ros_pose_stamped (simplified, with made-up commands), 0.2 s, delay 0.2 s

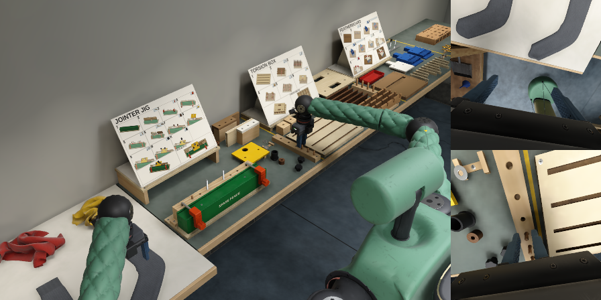R 821 -631 53, 0 0 -100, 0 -100 0, 24. L 599 449 273, 0 0 -100, 0 -100 0, 110. Base. Camera -220 821 1264, 60 -56 -58, -69 -72 -3
right_pose: {position: {x: 0.8214, y: -0.6314, z: 0.0527}, orientation: {x: -1.000, y: -0.001, z: -0.001, w: 0.002}}
right_gripper: {position: 0.0236}
left_pose: {position: {x: 0.5990, y: 0.4485, z: 0.2734}, orientation: {x: -1.000, y: -0.001, z: 0.001, w: 0.001}}
left_gripper: {position: 0.1100}
base: {forward: 0.0000, left: 0.0000, turn_left: 0.000}

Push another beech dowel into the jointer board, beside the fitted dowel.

right_pose: {position: {x: 0.8215, y: -0.6319, z: 0.0458}, orientation: {x: -1.000, y: -0.001, z: -0.002, w: 0.002}}
left_pose: {position: {x: 0.5989, y: 0.4486, z: 0.2737}, orientation: {x: -1.000, y: -0.001, z: 0.001, w: 0.000}}
